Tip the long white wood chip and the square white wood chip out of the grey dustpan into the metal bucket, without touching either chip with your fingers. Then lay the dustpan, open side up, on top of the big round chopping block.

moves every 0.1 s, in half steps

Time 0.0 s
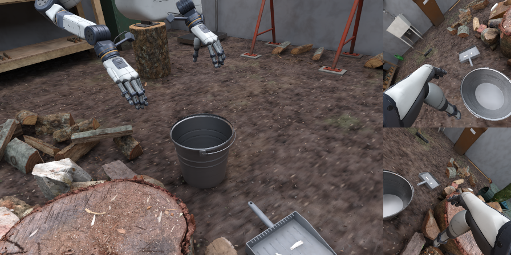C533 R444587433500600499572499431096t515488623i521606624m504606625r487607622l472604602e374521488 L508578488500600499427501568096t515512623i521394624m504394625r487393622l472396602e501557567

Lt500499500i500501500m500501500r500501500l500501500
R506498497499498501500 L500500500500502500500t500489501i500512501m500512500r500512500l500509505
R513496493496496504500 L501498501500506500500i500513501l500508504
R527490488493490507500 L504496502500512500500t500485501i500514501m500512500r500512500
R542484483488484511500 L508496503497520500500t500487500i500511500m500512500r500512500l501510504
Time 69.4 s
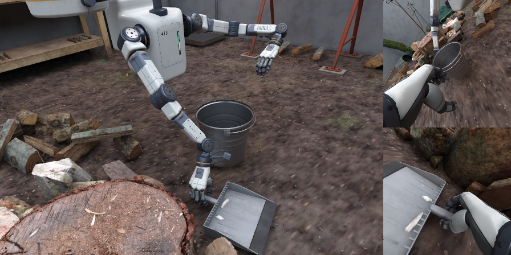C533 R501701422516598490451500413019t517533624i522568624m504568623r487573622l481538594e464605468 L586622566492599492569511572060t514491624i521416625m504415626r488415622l472413609e549575608

Rt503523494i499486496m500487496l500500498
Rt503528491i499485495m501487495l500499497
Rt502532487i499485494m501486493l500499496
Rt502534485l500499499
hold
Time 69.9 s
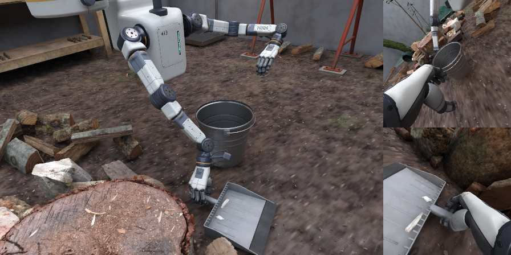C533 R501701422516598491451500413016t518535625i523566624m504566622r487573622l482537590e464605468 L586622566492599492569511572060t514491624i521416625m504415626r488415622l472413609e549575608

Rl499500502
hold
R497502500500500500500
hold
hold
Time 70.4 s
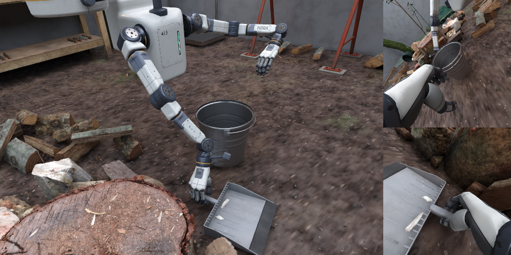C533 R501701422517598491452500412016t518535625i523566624m504566622r487573622l481537591e463605467 L586622566492599492569511572060t514491624i521416625m504415626r488415622l472413609e549575608

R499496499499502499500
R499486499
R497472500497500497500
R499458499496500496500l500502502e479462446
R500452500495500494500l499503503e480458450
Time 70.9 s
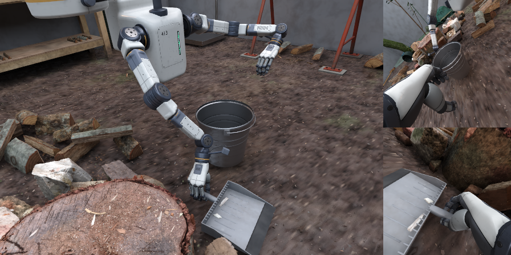C533 R501694422519598489451500413016t517535625i523566624m504566622r487573622l483537591e460600459 L586622566492599492569511572060t514491624i521416625m504415626r488415622l472413609e549575608

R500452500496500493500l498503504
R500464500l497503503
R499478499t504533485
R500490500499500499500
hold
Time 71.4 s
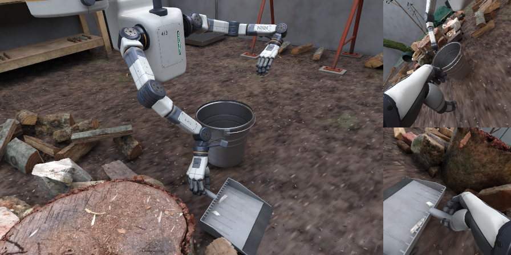C533 R501687422522597487451499413015t517535625i523565623m504565622r487573622l480540594e456593452 L586622566492599492569511572060t514491624i521416625m504415626r488415622l472413609e549575608

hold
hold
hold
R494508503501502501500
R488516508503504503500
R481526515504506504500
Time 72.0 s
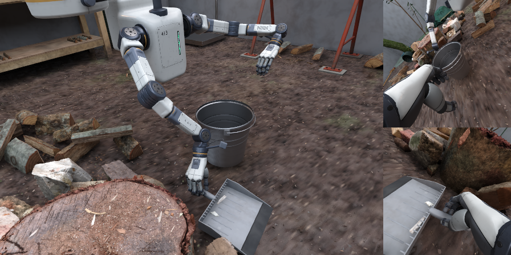C533 R499690423520597487450499413014t516535625i523564622m504566622r487573622l480541594e456595453 L586622566492599492569511572060t514491624i521416625m504415626r488415622l472413609e549575608

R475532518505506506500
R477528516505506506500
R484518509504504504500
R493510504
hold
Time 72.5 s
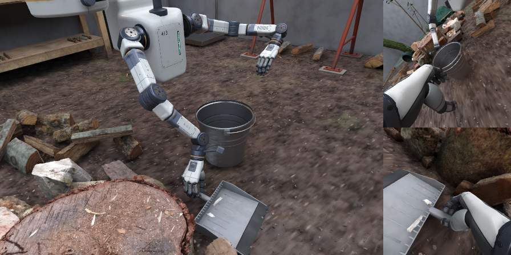C533 R495696426517598489447500415014t516535625i523563622m504566622r487573622l480541594e456599456 L586622566492599492569511572060t514491624i521416625m504415626r488415622l472413609e549575608

hold
hold
Rt498494499i500508499m500509499r500512500l502494493
R500500500503502500500t496478500i499508499
Rt497475500m501508498l502495493
R500500500500500500500t497473499i499512501m501511500l501498495
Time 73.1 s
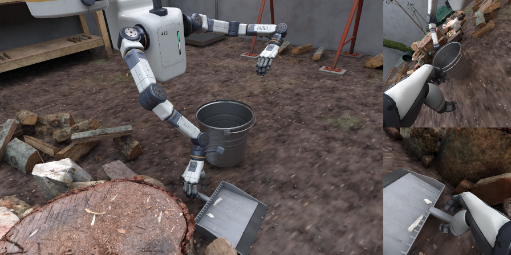C533 R495696426517598490446501416042t513516625i522571621m504575621r487584622l482535587e456599456 L586622566492599492569511572060t514491624i521416625m504415626r488415622l472413609e549575608

Rt497485498i500515502m500512502l500499496
Rt498495499i499509502m500508503
Rt499501500i499504502m499503503
Rt500503500i499501502m500500502
Rt500503500
Rm500500501
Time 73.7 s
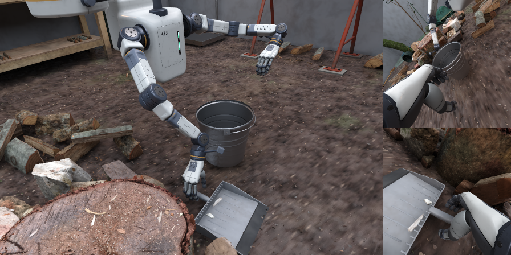C533 R495696426517598490447500415059t511510624i521584625m504584625r487585622l482534583e456599456 L586622566492599492569511572060t514491624i521416625m504415626r488415622l472413609e549575608

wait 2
R500504500
R500508500
R501516499
R502520496500502500500
R502522496
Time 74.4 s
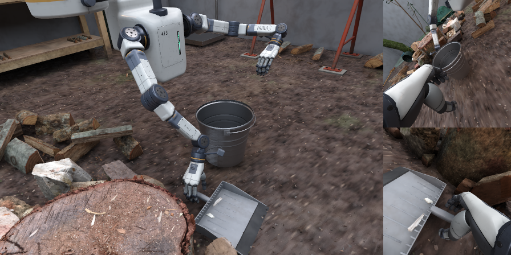C533 R495699426516598490446500416059t511510624i521584625m504584625r487585622l482534583e457601459 L586622566492599492569511572060t514491624i521416625m504415626r488415622l472413609e549575608

R501522499499502501500
R501518499
R500512500500502500500
R500506500
Rl501501500
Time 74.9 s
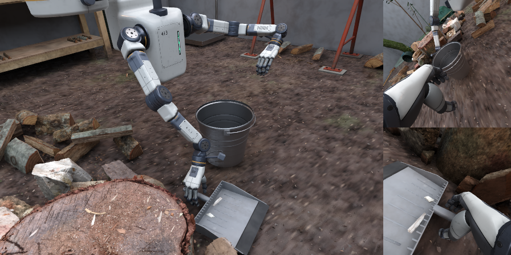C533 R495702425515598489445500417059t511510624i521584625m504584625r487585622l482534583e460604465 L586622566492599492569511572060t514491624i521416625m504415626r488415622l472413609e549575608

hold
hold
Rt503519500i500488500m500488500r500488500l500501501
Rt503524500i502492502m499492503l499500502
Rt503526499i501483498m500484497l498500502
Rt503525497i500484497m500484495l498500502
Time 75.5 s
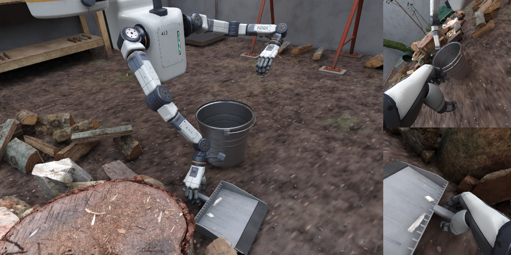C533 R495703425516598490445500416028t514531624i522574626m503574627r487574622l483534584e460604465 L586622566492599492569511572060t514491624i521416625m504415626r488415622l472413609e549575608

Rt503520496i499484497m501484495l498500501
Rt505526492i499484495m501486495
Rt506532487m501485493l499500500
Rt506533485l501500499
hold
Rt505533485l501501499
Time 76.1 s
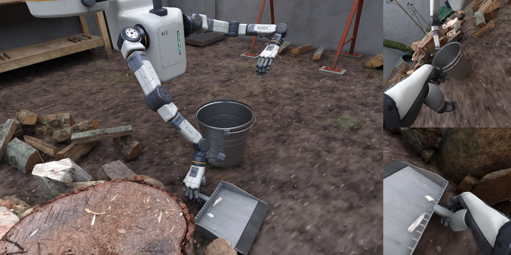C533 R495703425515598490445500416015t515536625i522567625m504566623r487573622l483533582e460605465 L586622566492599492569511572060t514491624i521416625m504415626r488415622l472413609e549575608

Rl501501500
hold
hold
R499494499
R499484499499500499500
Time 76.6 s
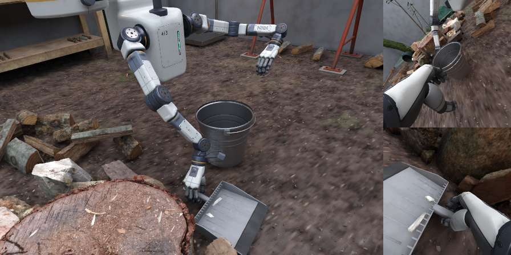C533 R495702425515598490445500416015t515536625i522567625m504566623r487573622l485534580e459604464 L586622566492599492569511572060t514491624i521416625m504415626r488415622l472413609e549575608

R500470497497500497500
R501458499496500496500l496501505
R500450500497500494500l496503507
R500454500497500494500l495504508
R499464499496500496500t504523488i499484494m500494496l496506508
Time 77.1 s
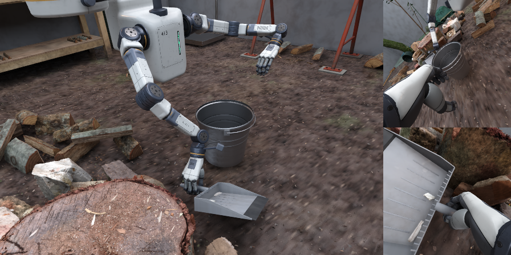C533 R495691425518598488445500416000t516548621i522564623m505560620r487573622l482534585e454597454 L586622566492599492569511572060t514491624i521416625m504415626r488415622l472413609e549575608

R499480501497500497500t504519490i499485495m500493496
R501490499l499504503
hold
hold
R501498501499500496500
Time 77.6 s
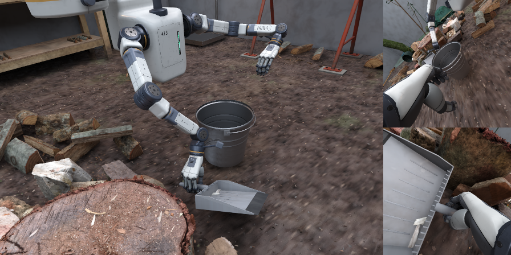C533 R495689425519597487445500416000t515548621i523563623m504560620r487573622l480535585e452595452 L586622566492599492569511572060t514491624i521416625m504415626r488415622l472413609e549575608

hold
hold
R499490496501496499500
R499478493501492499500
R500462489504484499500
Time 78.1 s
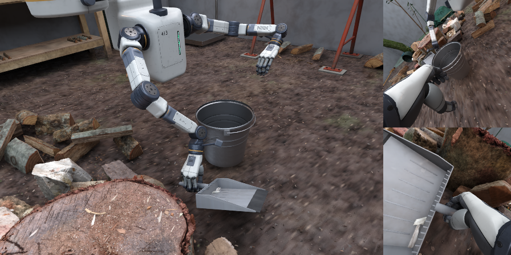C533 R495686425520597490449501414000t515548621i523563623m504560620r487573622l480535585e450593450 L586622566492599492569511572060t514491624i521416625m504415626r488415622l472413609e549575608

R499448484507478499500
R499432479511472497500
R499426479513468499500
R498422477514466500500e451430466
R499422479514466500500
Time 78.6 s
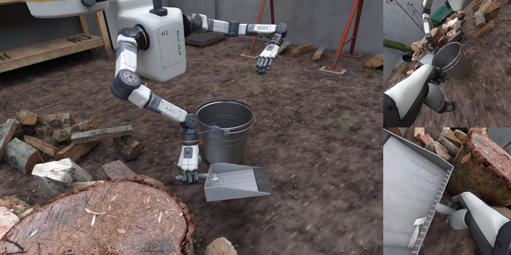C533 R494667420519598507475512404000t515548621i523563623m504560620r487573622l480535585e438578440 L586622566492599492569511572060t514491624i521416625m504415626r488415622l472413609e549575608

R501420477513466499500
R501422477514466500500
R499420476513466502500
R501422477511466503500
R502420476513464505500
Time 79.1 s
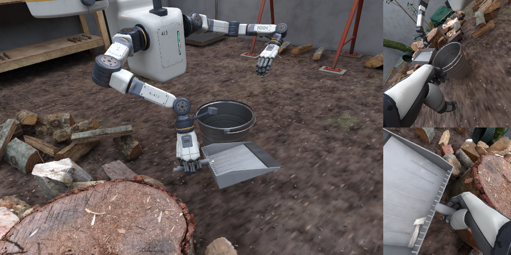C533 R494645414510596524506524403000t515548621i523563623m504560620r487573622l480535585e427564437 L586622566492599492569511572060t514491624i521416625m504415626r488415622l472413609e549575608

R501422477513464505500
R498430486513466505500e490466498
R495440494511466506500
R487458510511466506500
R478472523511464509500
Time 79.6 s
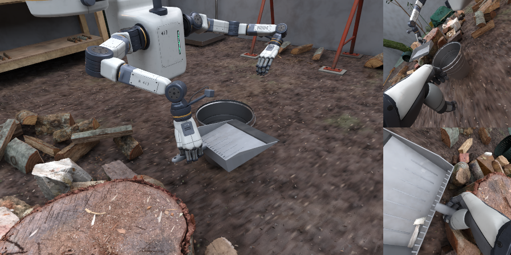C533 R491630414493593535534536413000t515548621i523564623m504560620r487573622l480535585e423556437 L586622566492599492569511572060t514491624i521416625m504415626r488415622l472413609e549575608

R475486537511464509500
R473496545508466509500
R480498552507470510500
R491494555503476511500
R506490553500482511500
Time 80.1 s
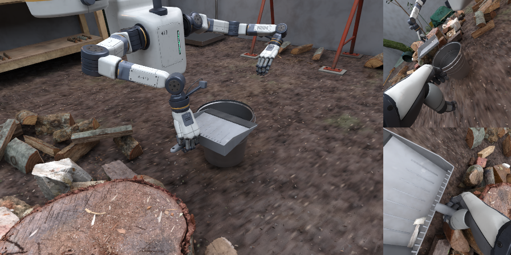C533 R486628427473590535552544427000t515548621i523564623m504560620r487573622l480535585e420555438 L586622566492599492569511572060t514491624i521416625m504415626r488415622l472413609e549575608

R516488549495488510500
R520488539496494507500
R519492526497500506500
R512494513499500501500e518492499
Re506492500
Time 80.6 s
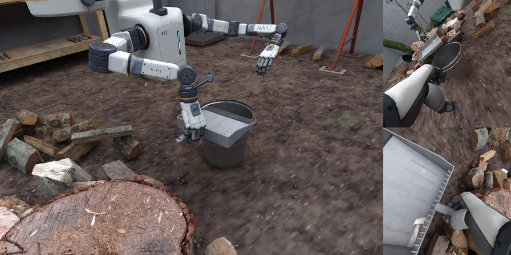C533 R489626435466589530552544427000t516548621i523564623m504560620r487573622l480535585e427553437 L586622566492599492569511572060t514491624i521416625m504415626r488415622l472413609e549575608

hold
hold
R501490504500500503500
R504476510496500507500
R509458516487500512500
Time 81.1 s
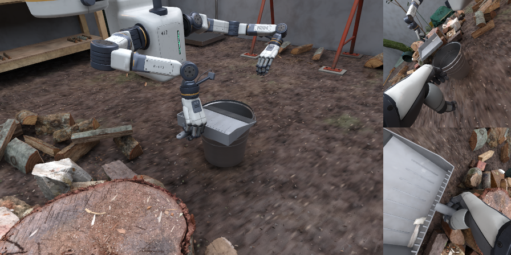C533 R490622436462589527550544425000t516548621i523564623m504560620r487573622l480535585e429552437 L586622566492599492569511572060t514491624i521416625m504415626r488415622l472413609e549575608

R511446520483500516500
R518440525480500519500
R523440528477500522500
R525442529477500522500e577458521
R527444529475500521500
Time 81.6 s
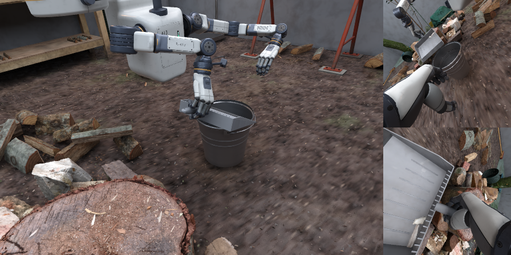C533 R495607443445583508542536416000t516548621i523564623m504560620r487573622l480535585e445542440 L586622566492599492569511572060t514491624i521416625m504415626r488415622l472413609e549575608

R529446531477500519500e577460535
R530448535478498521500e581450548
R533448538477498522500e582440563
R536448538477500519500e579454569
R537450539477500519500e573474566
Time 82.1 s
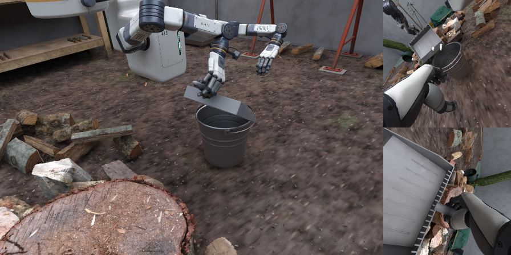C533 R502593451430571491536524410000t516548621i523564623m504560620r487573622l480535585e467529454 L586622566492599492569511572060t514491624i521416625m504415626r488415622l472413609e549575608

R534456539478500518500e566482567
R526468530483500514500e549484558
R518480519491500508500e530488540
R510490510497498503500
hold
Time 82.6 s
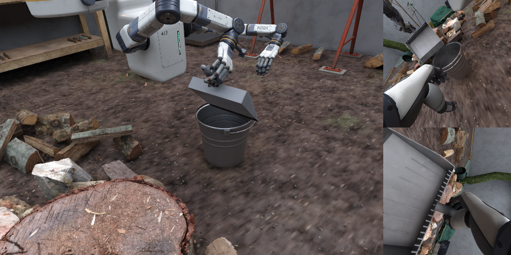C533 R508585458423561482534516408000t516549621i523563623m504560620r487573622l480535585e478525467 L586622566492599492569511572060t514491624i521416625m504415626r488415622l472413609e549575608

R500498500500500500500
hold
hold
R493498490500504497500
R485494476500508494500
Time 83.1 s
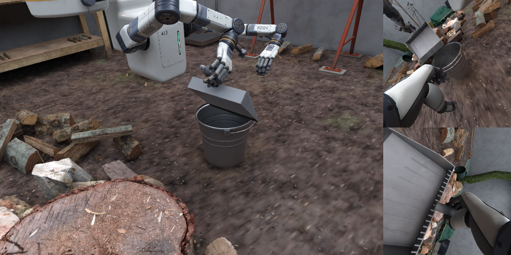C533 R507585456423561483532515407000t516549621i523563623m504560620r487573622l480535585e478525466 L586622566492599492569511572060t514491624i521416625m504415626r488415622l472413609e549575608

R473490457500514492500
R462486440499522487500
R450482424499528484500
R443480414499532482500e429486457
R442484415499532482500
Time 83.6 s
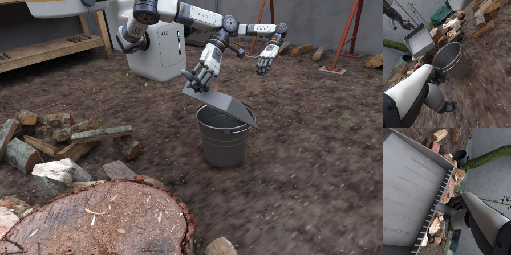C533 R494582438429571501511512401000t516549621i523563623m504560620r487573622l480535585e464523456 L586622566492599492569511572060t514491624i521416625m504415626r488415622l472413609e549575608

R440488419499532482500 L499500499
R439496420498532480500 L495500494
R440502425496532482500 L486502485
R438508426498532483500e441510476 L475502471
R438514429499532482500e443512480 L464504459
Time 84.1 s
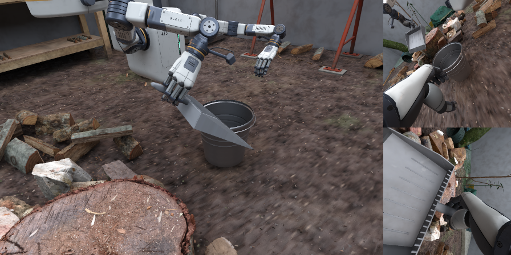C533 R478583418445581519483511402000t516549621i523563623m504560620r487573622l480535585e445525447 L582622561492599492569511572060t514491624i521416625m504415626r488415622l472413609e548575610

R438520435498532480500 L455506449
R437524439498532480500 L446506440e493490513
R437526442496532482500 L444504438
R439530445496532482500e447538482 L442506436
R438532449498532483500 L442508436
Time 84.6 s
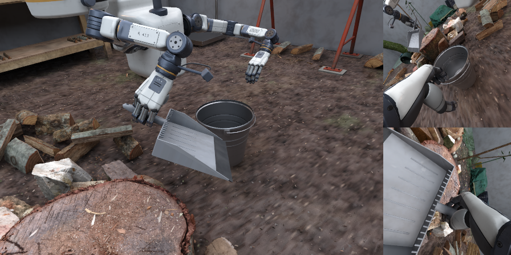C533 R461591402468589532455515412000t516549621i523563623m504560620r487573622l480535585e430532442 L567624545492599493569511572060t514491624i521416625m504415626r488415622l472413609e547574612

R436532453499532482500 L442506436
R438532457498532480500e451540492 L444506438497500500500
R436534459496532482500 L442506436
R435536460496532482500 L444506435
R436536464496532482500e458534502 L447506438
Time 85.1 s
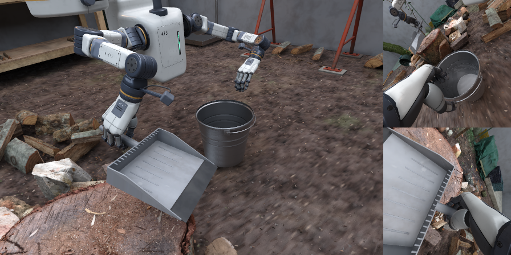C533 R444601390494593537434524429000t516549621i523563623m504560620r487573622l480535585e418542440 L551626527492599492569511572060t514491624i521416625m504415626r488415622l472413609e547582607

R434538468496534482500 L451506445
R436540473496532482500 L460504455
R436542476496532482500 L471502469
R436544478496532482500 L482502481
R434546483496534482500 L490500490
